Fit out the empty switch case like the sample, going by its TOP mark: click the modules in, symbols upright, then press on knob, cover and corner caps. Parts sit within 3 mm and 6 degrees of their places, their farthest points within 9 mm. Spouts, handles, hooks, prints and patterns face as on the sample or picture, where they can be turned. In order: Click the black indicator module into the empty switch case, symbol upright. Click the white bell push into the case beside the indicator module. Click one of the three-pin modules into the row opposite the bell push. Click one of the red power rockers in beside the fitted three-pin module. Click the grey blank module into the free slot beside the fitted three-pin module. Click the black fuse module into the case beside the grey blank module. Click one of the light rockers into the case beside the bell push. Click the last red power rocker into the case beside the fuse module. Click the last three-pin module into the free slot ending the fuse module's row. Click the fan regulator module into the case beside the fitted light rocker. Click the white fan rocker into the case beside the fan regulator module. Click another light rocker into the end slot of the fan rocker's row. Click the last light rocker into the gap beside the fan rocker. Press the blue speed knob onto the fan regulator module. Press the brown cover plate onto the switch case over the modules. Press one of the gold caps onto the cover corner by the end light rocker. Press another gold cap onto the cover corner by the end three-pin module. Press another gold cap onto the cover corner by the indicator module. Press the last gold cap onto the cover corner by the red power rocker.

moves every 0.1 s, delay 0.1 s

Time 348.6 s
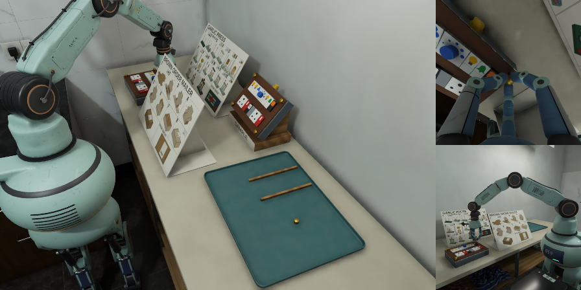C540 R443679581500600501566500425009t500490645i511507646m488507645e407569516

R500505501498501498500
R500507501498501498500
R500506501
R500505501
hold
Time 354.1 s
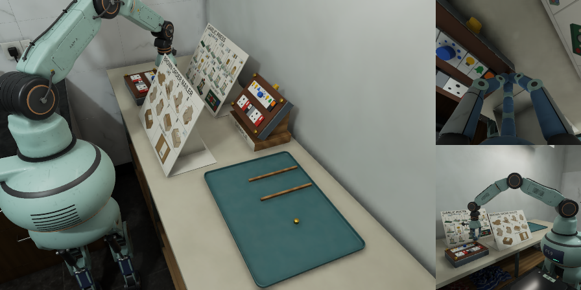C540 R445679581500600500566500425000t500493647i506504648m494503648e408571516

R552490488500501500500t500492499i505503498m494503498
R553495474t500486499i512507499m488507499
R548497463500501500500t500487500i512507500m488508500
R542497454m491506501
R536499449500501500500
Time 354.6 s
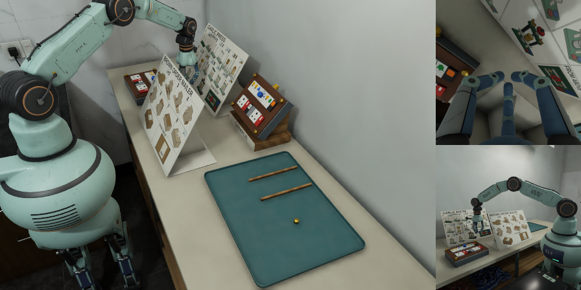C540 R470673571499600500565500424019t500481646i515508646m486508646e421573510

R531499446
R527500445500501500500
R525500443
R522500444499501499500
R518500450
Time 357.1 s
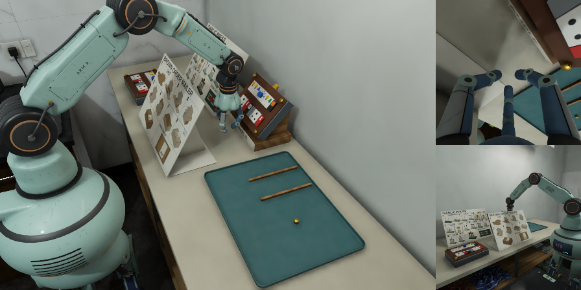C540 R509673487500600500563500422028t500478646i519511646m481511647e448558452

hold
hold
R500500499
hold
hold
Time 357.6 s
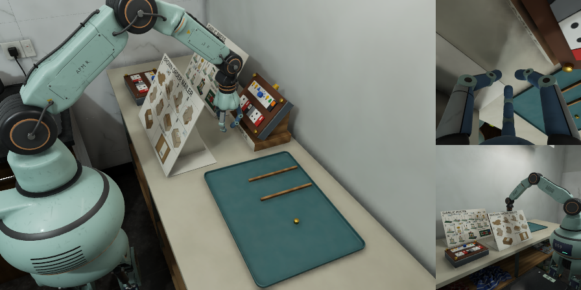C540 R509673488500600500563500422028t500478646i519511646m481511647e448558452

hold
R504500493
R508500486
R514501474
R520502464500501500500
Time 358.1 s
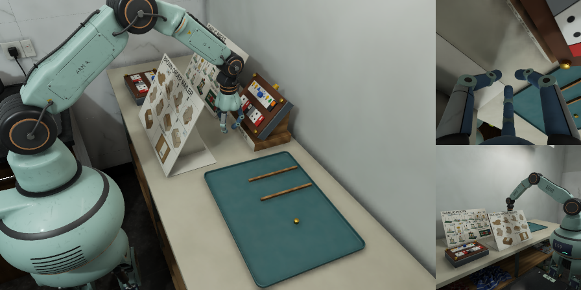C540 R511673485500600500563500422028t500478646i519511646m481511647e449558451

R526502454
R529503449500501500500
R530503446500501500500
R530503446500502500500
R529503447
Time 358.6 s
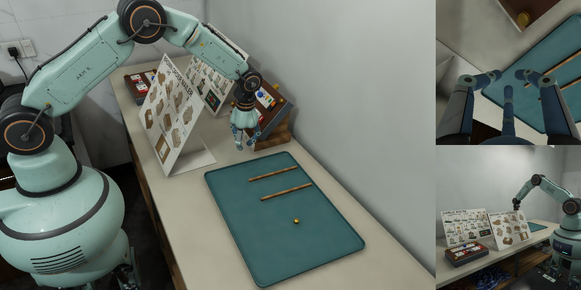C540 R524674460500600500561501421028t500478646i519511646m481511647e457559438

R530504447499501499500
R530504447499501499500
R530505447500502500500
R530506446
R530506447
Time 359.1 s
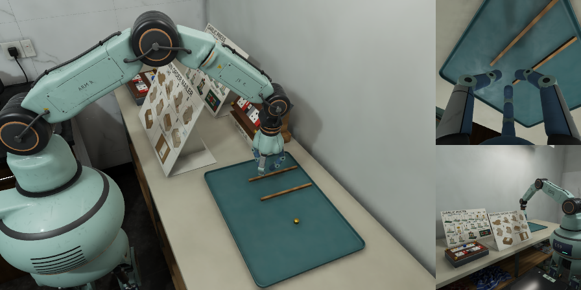C540 R540676431500600501559501419028t500478646i519511646m481511647e466567422

R530507447499501499500
R528509449
R524511455
R520511464500501500500
R514510476
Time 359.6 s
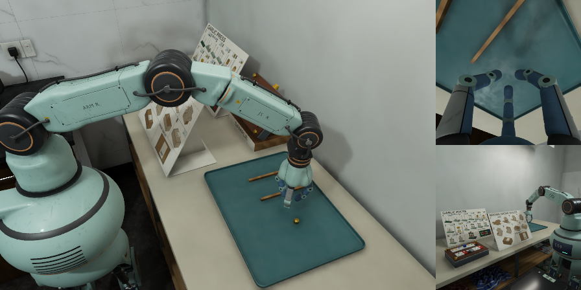C540 R555681403500600500558500418028t500478646i519511646m481511647e475583407

R508508486
R504504494
R502501498
R500501500
hold
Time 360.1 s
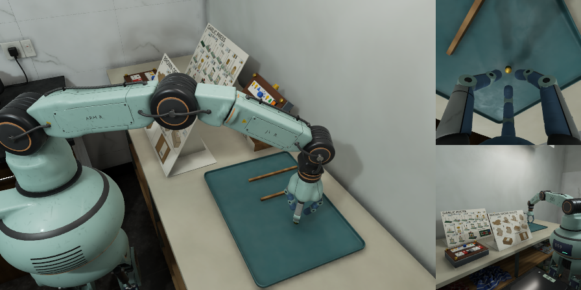C540 R559684395500600500557501418028t500478646i519511646m481511647e477593402

hold
R500503500
R500507501
R500512501
R500515501500500499500
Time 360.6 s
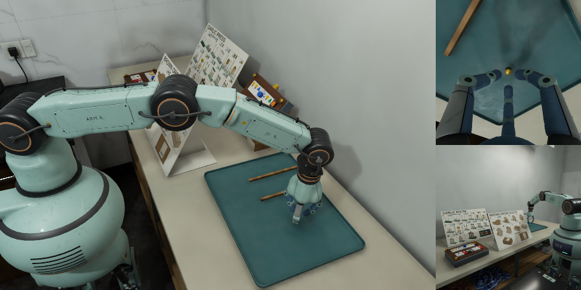C540 R559686396500600500557500418028t500478646i519511646m481511647e477594402

R500515500
R500513500
R500510500
R500506500
hold
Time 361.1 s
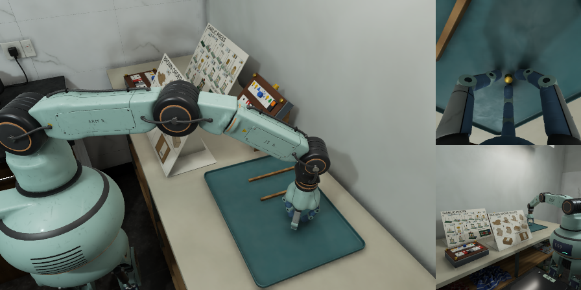C540 R559693396500600500557500418028t500478646i519511646m481511647e478597402

hold
Rt500504500i496498500m504497500
hold
Rt500504500i496498500m505497500
Rt500504500i496498500m505497500
Rt500504500i496498500m505497500
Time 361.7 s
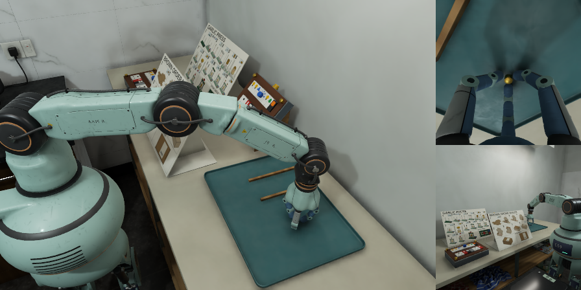C540 R559693396500600500557500418020t500482646i516509647m485509647e478598402

Rt500504500i496498500m505497500
Rt500504500i496497500m505497499
Rt500502499i497498498m504498498
Rt500507496i490494494m510494493
Rt500512493i484491489m516491489
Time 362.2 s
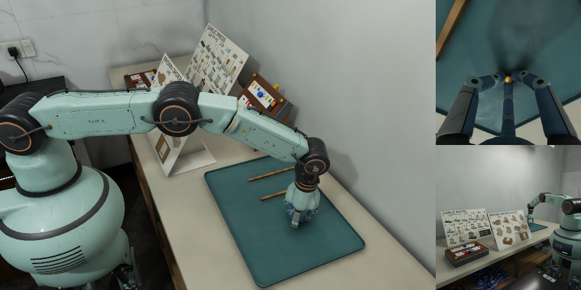C540 R559693396500600500557500418012t500485647i513507647m489506647e478598402

Rt500514493i483490489m517490489
Rt500513493m516491490
hold
hold
R500492500
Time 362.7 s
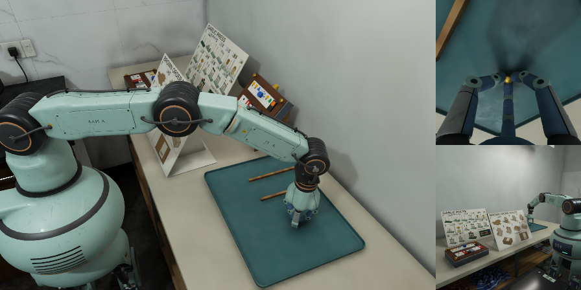C540 R559693396500600500557500418009t500486646i511507646m491505646e478598402

R497482500
R483475502
R466472504
R454468509500499500500
R449466513
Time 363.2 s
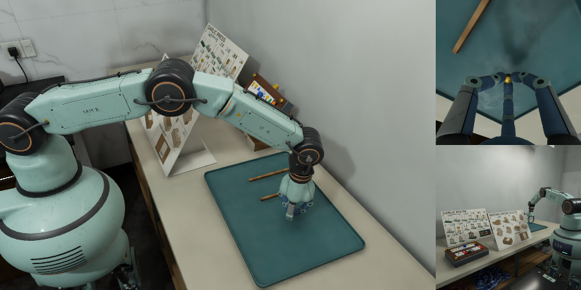C540 R552684397501600500557500418009t500486646i511507646m491505646e474580404

R448466517
R449466520
R449467523500499501500
R449468525
R450470528500499502500
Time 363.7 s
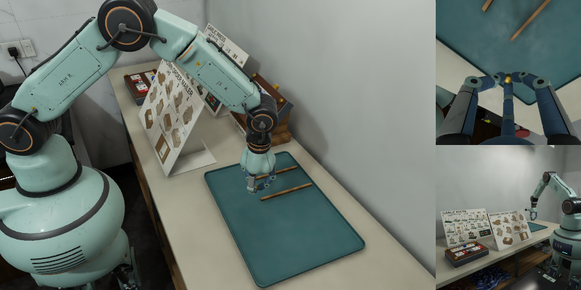C540 R525665406502600500558499419009t500486646i511507646m491505646e455548411

R451472530
R451474532500499501500
R452475534500499501500
R452477537500499501500
R453479538500499501500
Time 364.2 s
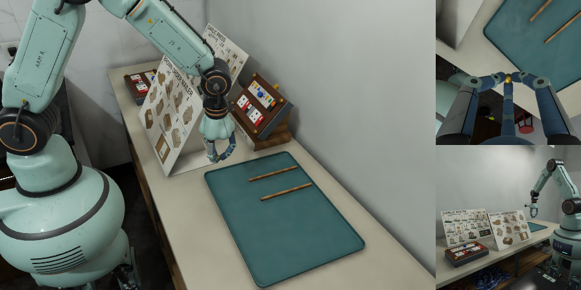C540 R498650423502600500560499420009t500486646i511507646m491505646e431530419

R454482540500499501500
R454484542500499501500
R455487544
R456489546501499501500i485489490m515491491
R458492547501498501500
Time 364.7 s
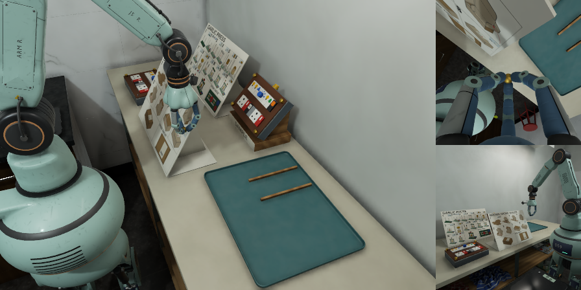C540 R473641445502600499561498421009t500486646i511507646m491505646e408521424

R458494549
R459497550
R460500551501499501500
R462503552
R464505553501499501500
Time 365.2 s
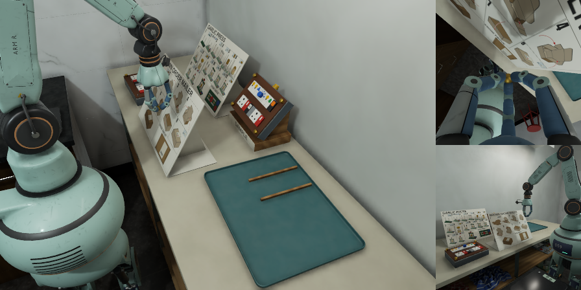C540 R450638471502600499563498422009t500486646i512506646m491505646e397520427

R466508555
R467511556501499501500
R467514556
R469516556501499501500
R471519556
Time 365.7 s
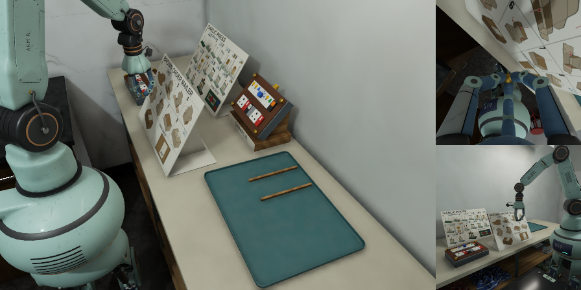C540 R432643499502600499564498423009t500486646i512506646m491505646e397524441

R472521557501499500500i484490490m514490491
R475524557501499500500
R476526556
R479529555501499501500
R481531556
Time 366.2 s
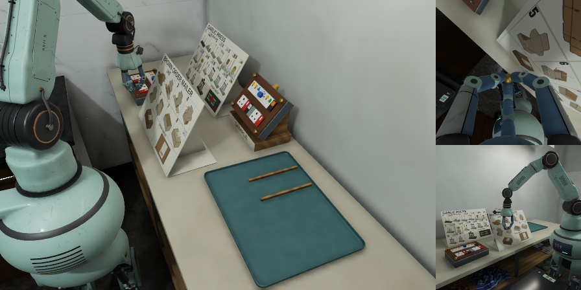C540 R417655529502600499565498424009t500486646i511506646m490505646e397537464

R484534555
R487536553
R491535547
R496531539
R499523528
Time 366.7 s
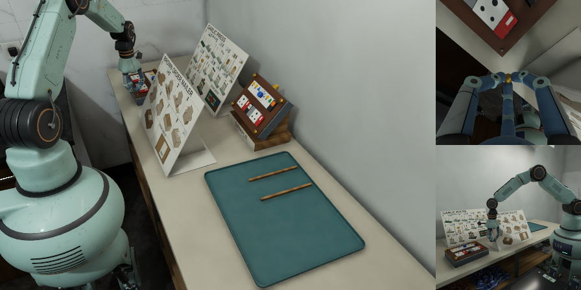C540 R410673556501600499565499424009t500486646i511506646m490505646e396560485

R501516518
R501508509
R501503503
hold
hold
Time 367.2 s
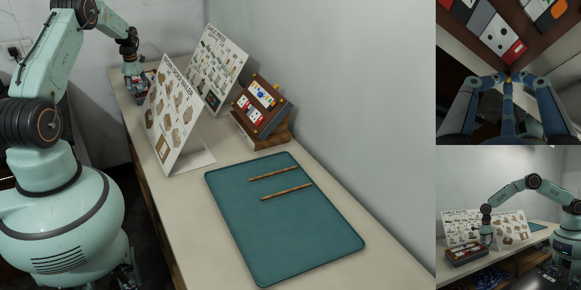C540 R410680564501600500565499424009t500486646i511507646m490505646e397571491

Rt500513493i485489490m514491491
hold
hold
R500501500501499500500
R501502500
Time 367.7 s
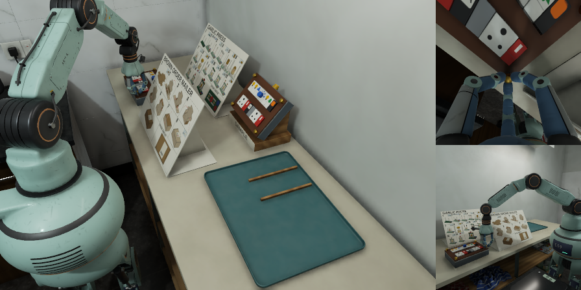C540 R410680564501600500565500424009t500486646i512506646m490505646e397571491

R501504499502500500500
R501505499
R500504499501500500500
R500504500
hold
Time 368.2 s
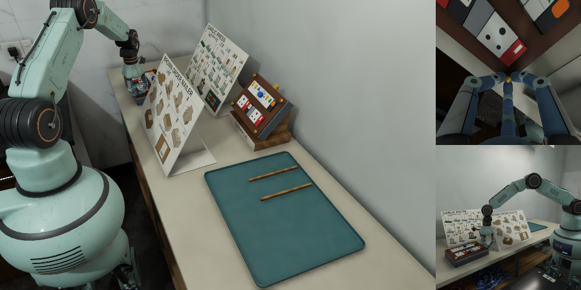C540 R411682564501600503566502425009t500486646i512506646m490505646e397570491

hold
hold
Rt500507497i492494496m507496496
Rt500501500i499500500m501500500
Rt500498500i502501500m498501500
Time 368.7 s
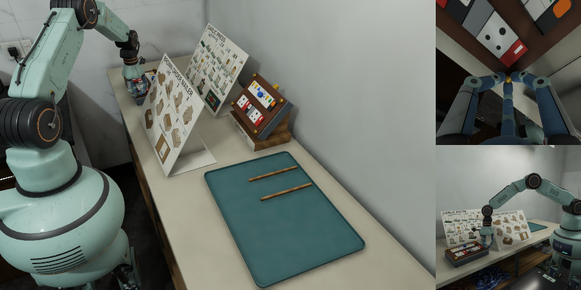C540 R410683564501600503566502425009t500486646i512506646m490505646e397570491

Rt500496500i503502500m496502500
Ri503502499
hold
Ri502501500m496502500
Rt500499500m497502500
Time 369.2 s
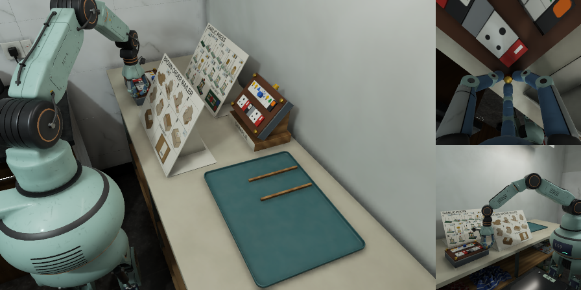C540 R410683564501600503566502425018t500482646i515509646m486507646e397570491

R500497500i501501501
R500492500
R500489501499500500500
R500490502498500500500
R500493502497500500500
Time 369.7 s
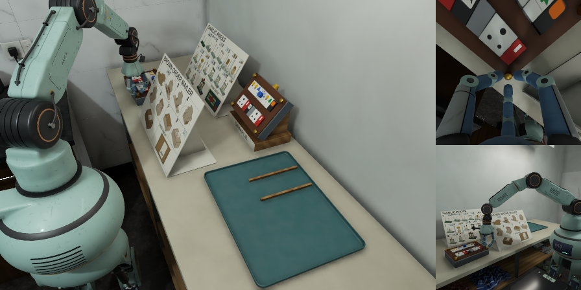C540 R411679564501600502566501425022t500481646i517510647m483509646e397569490

hold
hold
hold
Rt500504500i496497500m504498500
hold
Rt500504500i495497500
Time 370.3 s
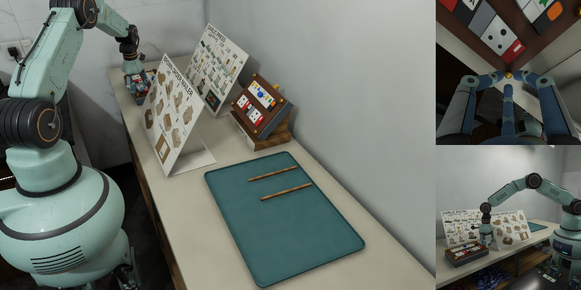C540 R411678564501600500566499425019t500483646i515509647m485508646e397570491

Rt500504500i495497500m504498500
Rt500504500i495497500m504498500
Rt500504500i495497499m504498500
Rt500504500i495497499m504498500
Rt500504500i495497500m504498500
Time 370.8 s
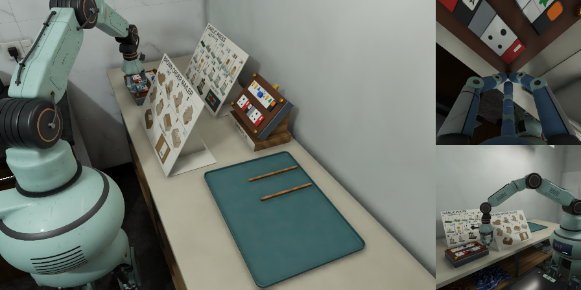C540 R411678564501600500566499425005t500489646i508504647m490505646e397570491

Rt500504500m504498500
Rt500505500m505497500
Rt500502500i498499499m502499499
Rt500504498i493496496m506497497
Rt500505497m507496496
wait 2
R500503500
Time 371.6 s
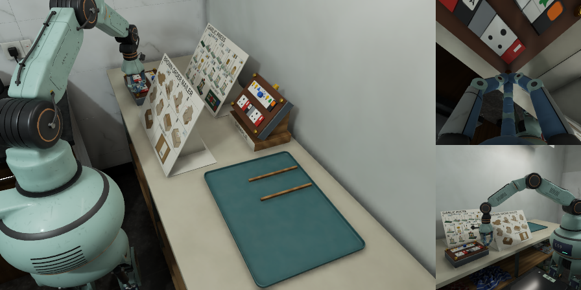C540 R411678564501600500566499425000t500492647i506503647m493504647e397570491

R500507500
R500507500
R499505500i492496497
R499509500m506497497
R499512500
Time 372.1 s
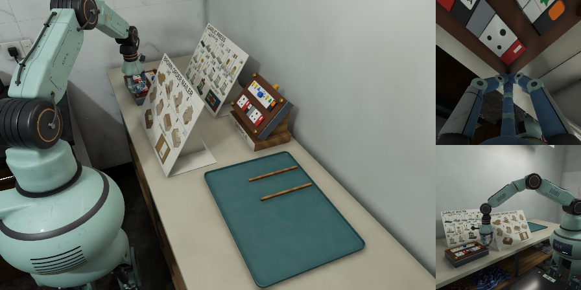C540 R411680564501600500566499425000t500492647i506503647m493504647e397571491

R499516500t500504498i493496497
R499518501
R498518501t500507497i490495495m509495496
R498518501i490495495
Rm510496496
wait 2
R498515501
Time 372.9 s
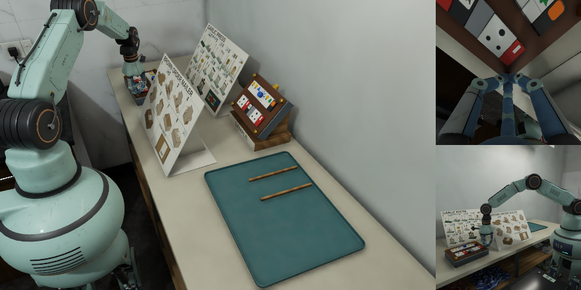C540 R411680564501600500566500425000t500492647i505503647m493503647e397572491

R498512501
R498505501
R498497501500500501500t500506497i491495495m509496496
R499487506t500496499i500500498m499501498
R501478511t500478501i518510500m482510500
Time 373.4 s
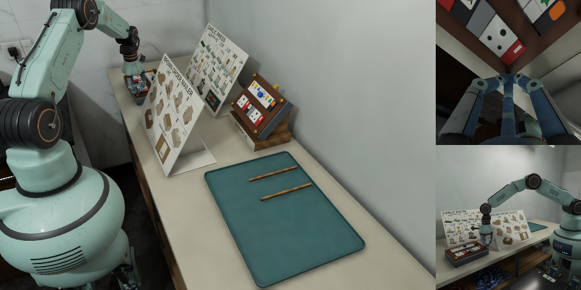C540 R410679565500600500566500425000t500492647i506503648m493504647e397571491

R502474516t500467500i530517500m471517500
R502474520t500470500i529517500m472516500
R502476519t500483499
R502479516
R502484513m497502500
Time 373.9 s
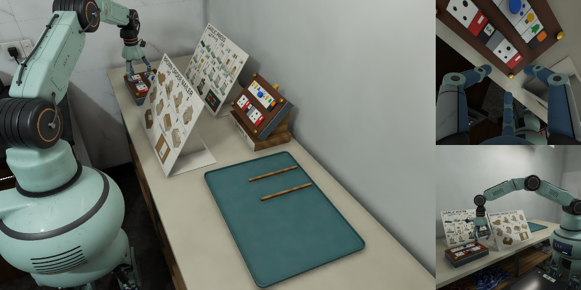C540 R411665574500600500566500425066t500458647i535520647m464520647e397573492

R501488511
R501493508
R501497505
hold
R500500500
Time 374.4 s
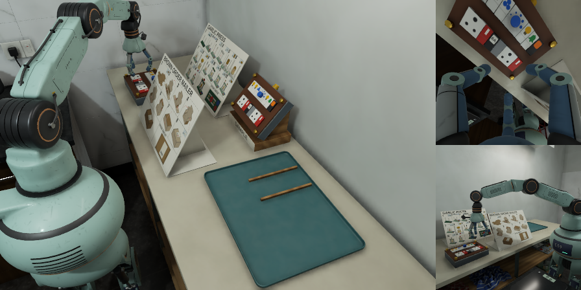C540 R412660578500600500566500425070t500457647i537521647m463521647e398578494

hold
hold
hold
hold
hold
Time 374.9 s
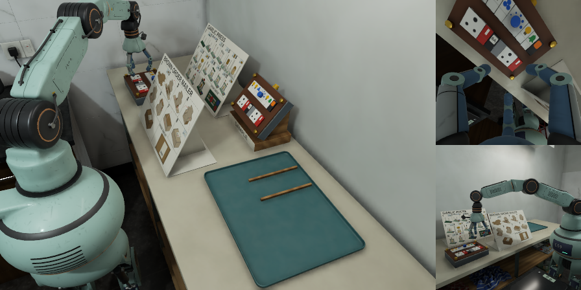C540 R412660578500600500566500425070t500457647i537521647m463521647e398579494

hold
hold
hold
hold
hold
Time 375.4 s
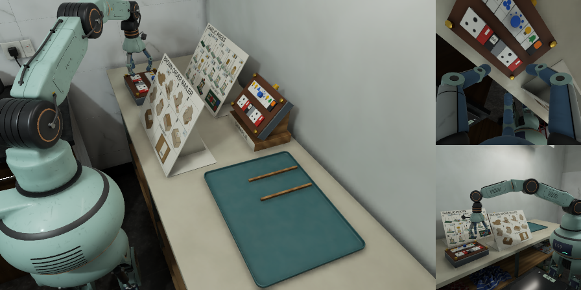C540 R412660578500600500566500425070t500457647i537521647m463521647e398579494

done
